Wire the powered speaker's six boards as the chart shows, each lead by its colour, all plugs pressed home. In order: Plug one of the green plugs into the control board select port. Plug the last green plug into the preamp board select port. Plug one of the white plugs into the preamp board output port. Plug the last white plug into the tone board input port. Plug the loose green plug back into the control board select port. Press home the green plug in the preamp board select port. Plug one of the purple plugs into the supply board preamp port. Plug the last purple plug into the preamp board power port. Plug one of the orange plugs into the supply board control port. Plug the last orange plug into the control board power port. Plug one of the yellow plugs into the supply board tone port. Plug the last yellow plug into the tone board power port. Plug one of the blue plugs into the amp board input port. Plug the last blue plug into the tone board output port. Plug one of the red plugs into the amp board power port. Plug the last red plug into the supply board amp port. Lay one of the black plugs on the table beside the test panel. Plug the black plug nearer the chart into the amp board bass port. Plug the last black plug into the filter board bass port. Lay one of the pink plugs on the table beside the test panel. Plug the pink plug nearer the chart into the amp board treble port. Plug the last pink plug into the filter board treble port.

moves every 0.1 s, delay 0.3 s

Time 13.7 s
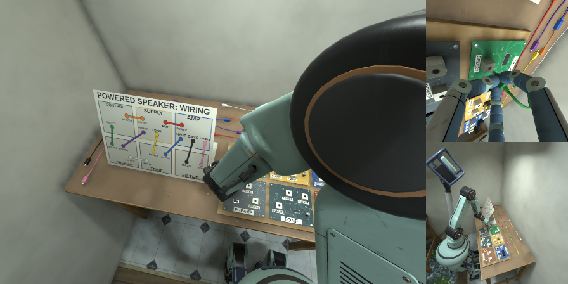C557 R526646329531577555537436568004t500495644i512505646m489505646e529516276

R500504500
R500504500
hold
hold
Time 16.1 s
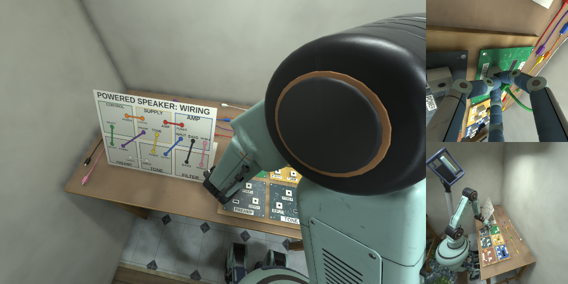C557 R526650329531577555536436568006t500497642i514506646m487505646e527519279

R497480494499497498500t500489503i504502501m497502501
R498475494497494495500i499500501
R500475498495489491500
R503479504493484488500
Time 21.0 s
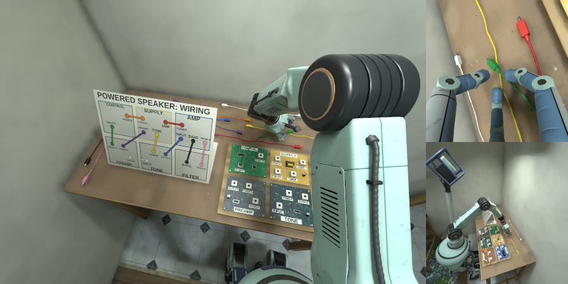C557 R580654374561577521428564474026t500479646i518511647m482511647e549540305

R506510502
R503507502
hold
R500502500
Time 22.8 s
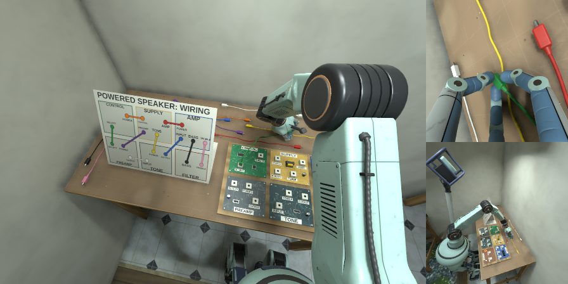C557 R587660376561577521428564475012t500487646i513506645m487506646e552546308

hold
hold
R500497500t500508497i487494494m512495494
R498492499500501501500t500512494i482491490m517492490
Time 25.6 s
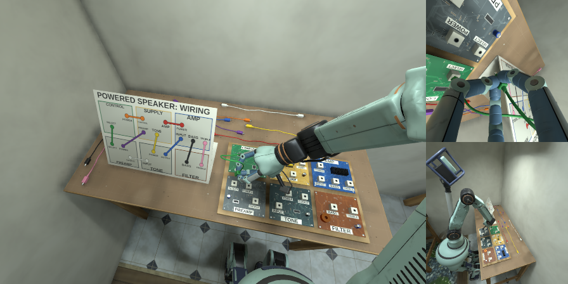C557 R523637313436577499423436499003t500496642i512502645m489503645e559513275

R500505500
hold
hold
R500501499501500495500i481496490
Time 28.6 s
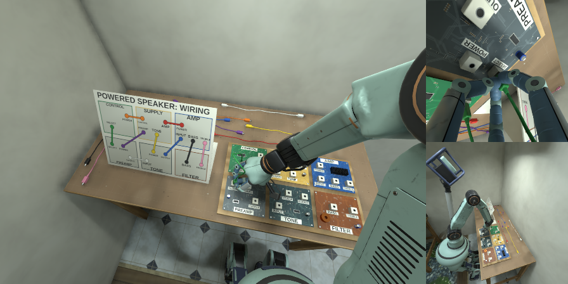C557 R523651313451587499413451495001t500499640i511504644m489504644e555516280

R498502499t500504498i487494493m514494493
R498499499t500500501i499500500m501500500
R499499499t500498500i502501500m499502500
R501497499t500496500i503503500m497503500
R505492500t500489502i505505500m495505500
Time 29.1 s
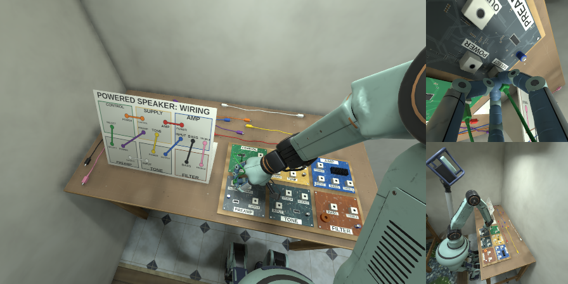C557 R523650313451587499413451495001t500498641i512503645m488503645e555515280

R510485500t500486504i506506501m494506500
R515477500500500499500t500488504i503504501m496504501
R518468500500500498500t500492503i501502501
R519458501500500497500t500495502i500501501m500501501
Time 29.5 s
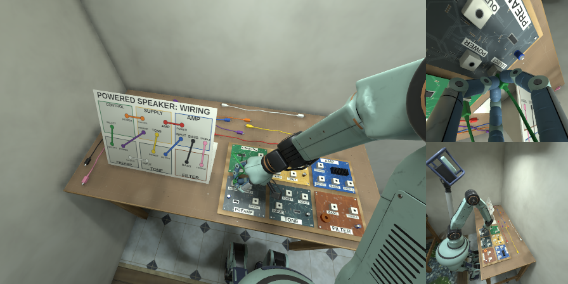C557 R524648313451587499413451495013t500491642i516507645m484507645e556513276

R518452501500500496500
R515449502502500493500
R512451505505500491500
R512459509510500488500
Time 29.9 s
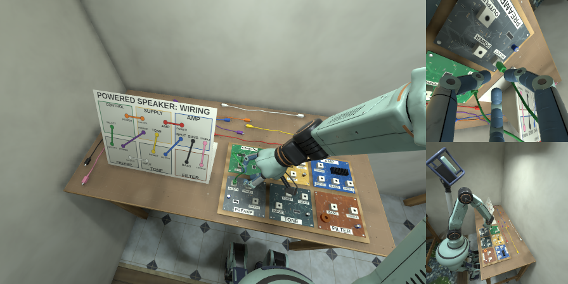C557 R532632313454589500411454495026t500480646i518510646m481510646e556505259

R515472513514500485500
R518486521518500483500
R522497529519499482500
R525502536516498481500
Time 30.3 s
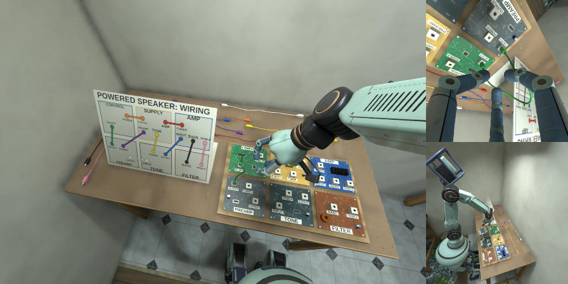C557 R539613316469594511405470491026t500479646i518510646m481510647e555500240

R528504541511497481500
R530506544501496483500
R532506545492495486500
R529506541487496490500
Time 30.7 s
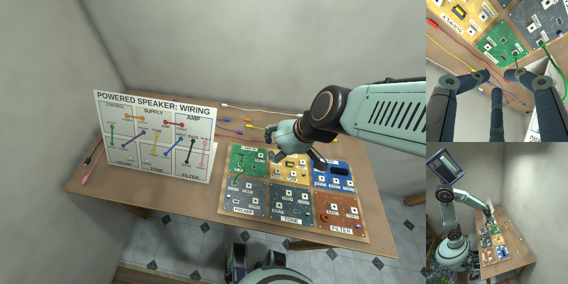C557 R550611330494594534401499485026t500479646i518510646m481510647e555500242

R523505533485497493500
R516504523486498496500
R510503514489498498500
R504502506
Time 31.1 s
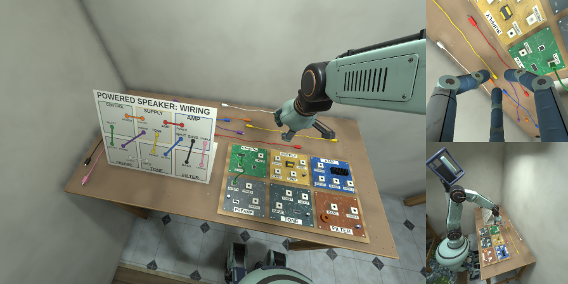C557 R563613348509597521404514477026t500479646i518510646m481510647e555507264

R501501502
R500500500500500500500
hold
hold
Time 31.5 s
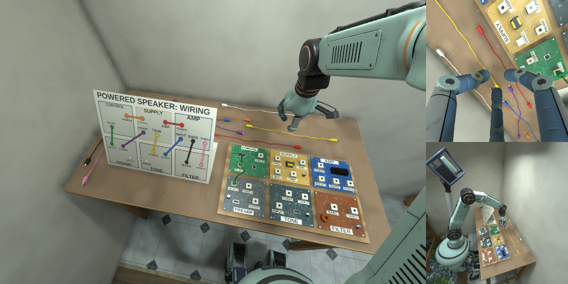C557 R566614353511599509405513473026t500479646i518510646m481510647e556510271

R500501500
R499507500e500505501
R499515499e500513501
R499521499e500520500
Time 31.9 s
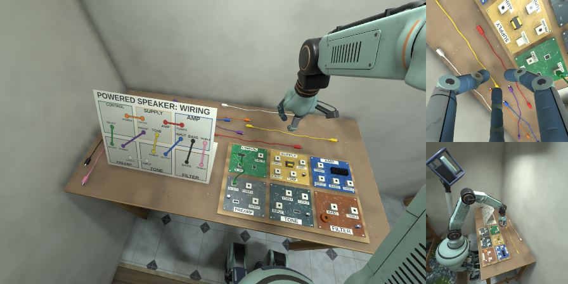C557 R566614353511599509405513473026t500479646i518510646m481510647e556510271

R500523500e500523501
R500524500e500522502
R500522501e500521501
R500519501e500520500
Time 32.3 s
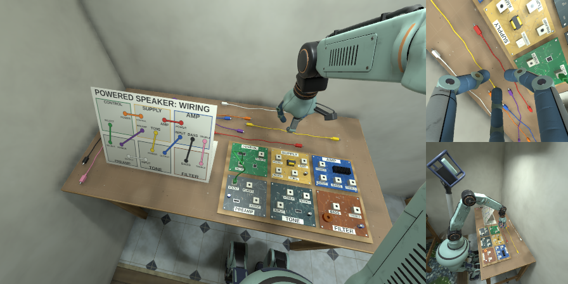C557 R566616352511599509405513473026t500479646i518510646m481510647e556512272

R500519500e500520500
R500518500e500520500
R500514500e500518498
Re500510498
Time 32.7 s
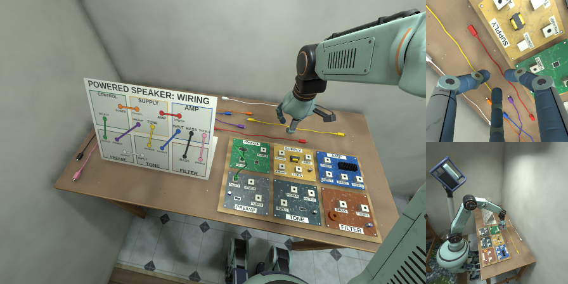C557 R566617352511599509405513473026t500479646i518510646m481510647e556513271

hold
hold
hold
hold
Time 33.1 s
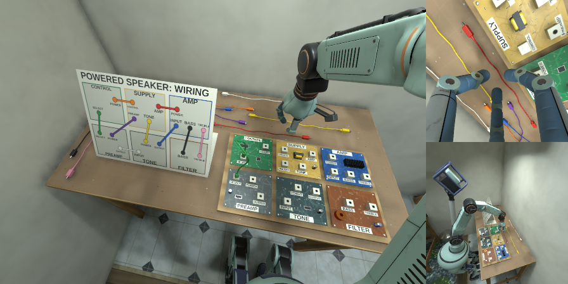C557 R566615351511599509405513473026t500479646i518510646m481510647e556511270

R503501504497501497500
R506501510494501494500
R509501518491501490500
R514501527490501486500
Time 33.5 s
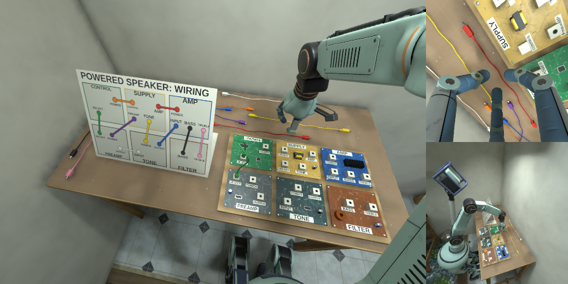C557 R566615351512599508405513473026t500479646i518510646m481510647e556512271

R520501537491500482500
R525501544493500480500
R529502548498500481500
R531504548504498482500
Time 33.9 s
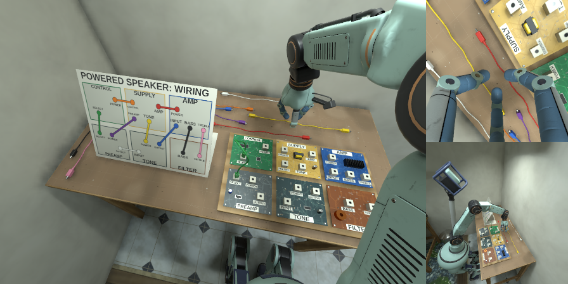C557 R572615360528596495408526472026t500479646i518510646m481510647e554523287

R530508544509497485500
R528513539513496488500
R527520533515495491500
R523526526514495494500
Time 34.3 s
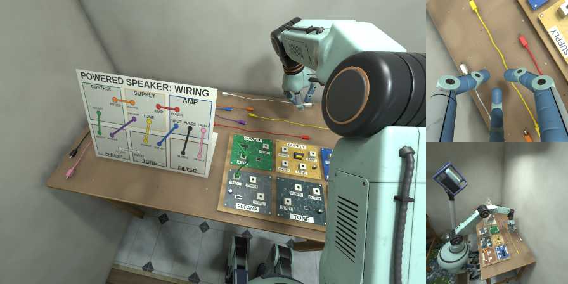C557 R585616381553585494418549471026t500479646i518510646m481510647e553540301

R517528517511496497500
R512526510507497499500
R508519505
R504512503502499500500
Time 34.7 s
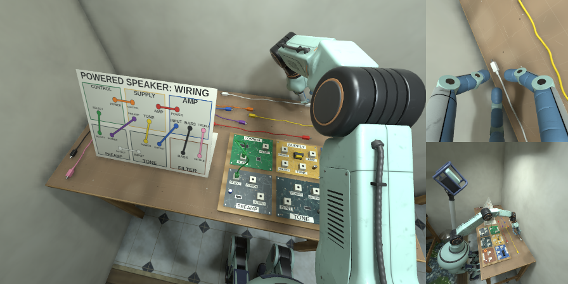C557 R596625394562578513426563477026t500479646i518510646m481510647e556546305

R502506502
hold
R500500500
hold
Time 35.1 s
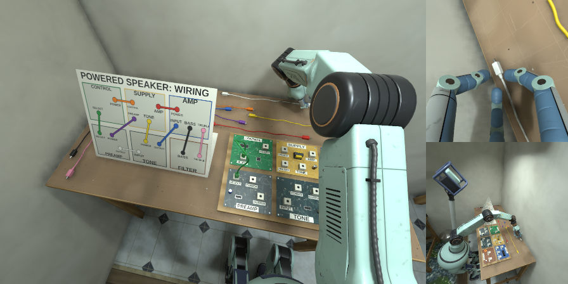C557 R599632397562577518426564479026t500479646i518510646m481510647e557549306

R501501501t500495500i504503500m496502500
R509504503500504500500
R516508505500507500500m497502500
R516513505500506500500
R512514503500504500500
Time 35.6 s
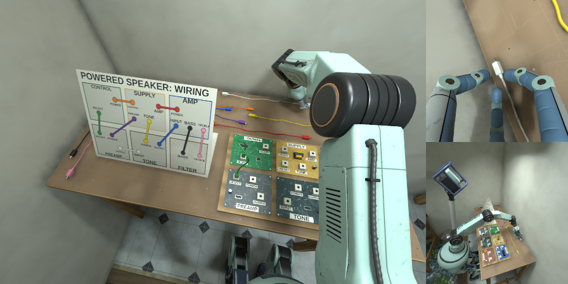C557 R599633397562577518426564479030t500477646i520511646m480511647e557550307

R507511502
R503507501
R501504500
hold
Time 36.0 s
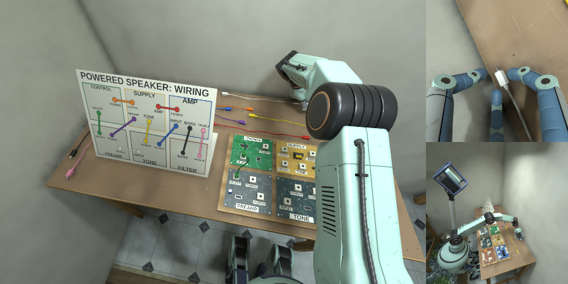C557 R606638399563577512425564485035t500474646i522513647m478513647e560558311

R501503500
Rm499502501
R501503500t500504500i497500501m504500501
Rm504499501
R502504500t500504500i496499500m504499500
Rt500504500i496499500m505499500
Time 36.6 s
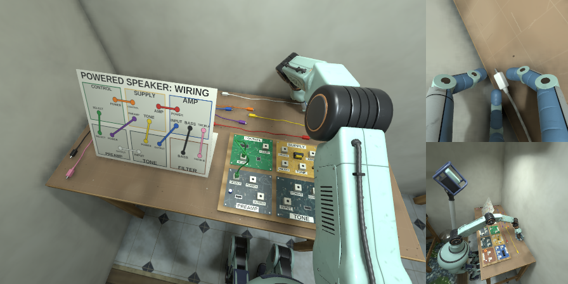C557 R606639399563577513425564485034t500474646i522511646m478511646e560558311

R501504499t500504500i496499500m504499500
Rt500504501i497500501m504499501
Rt500504500i497500501m504500501
Rt500505500i497500501m504500501
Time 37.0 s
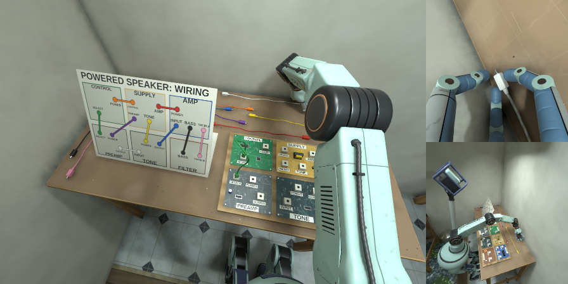C557 R606639399563577513425564485022t500480646i517508646m484508646e560558311

Rt500505500i498501501m503500500
Rt500505500i501503500m500502500
Rt500505500i501503500
Rt500505500
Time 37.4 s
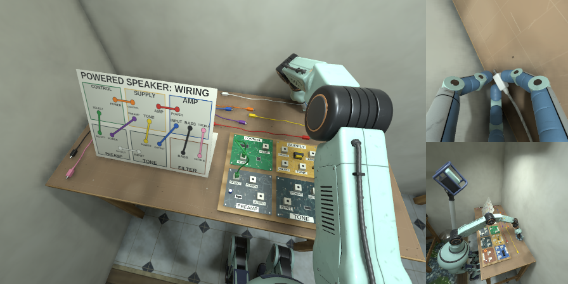C557 R606640399563577513425564486013t500485647i515506646m487505647e560558311

Rt500502498i496500499m505499498
Rt500504497i492497497m509496496
hold
Rt500505498i492497497
R499502496500501500500i491497497m509497497
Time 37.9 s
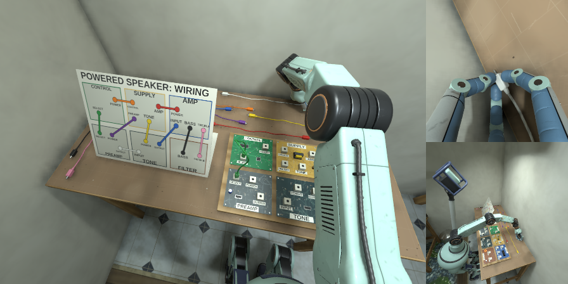C557 R606640399563577513425564486011t500490647i514507646m487506646e560559311

R498502490500503500500
R497502486499505500500m509497496
R497502487499506501500
R498501489500507501500
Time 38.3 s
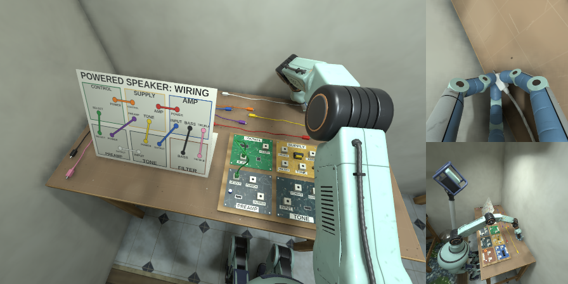C557 R606640397564576511425565487008t500490646i513505646m488505646e560557310

R498501489500508500500
R498501489499508500500
R497501490499508500500
R498501493500506500500
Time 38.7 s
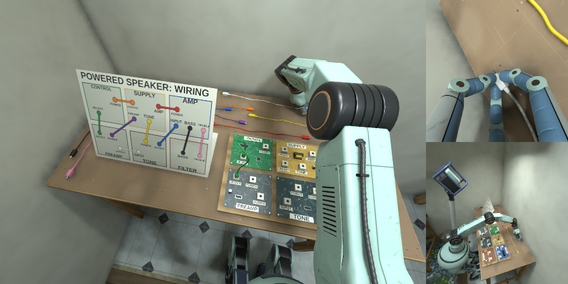C557 R605640392564576505424564495008t500491646i514505646m489505646e559556310

R499501496500503500500i490499496
hold
hold
Rt500503498i491499496
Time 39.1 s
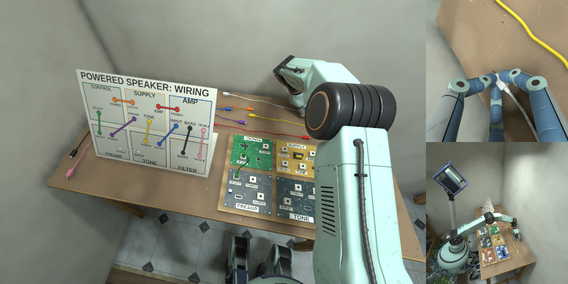C557 R604640389565576499424565501008t500491646i514505646m489505646e559556310

Rt500501499i496499498m504499498
Rt500499500i501500500m499500500
Rt500498500i502501500m498501500
Rt500496500i504503500m497502500
Rt500489500i507506500m493505500
Rt500488501i507507500m493507500
Rt500492501i507508501m493508501
Rt500498501i506508502m494507502
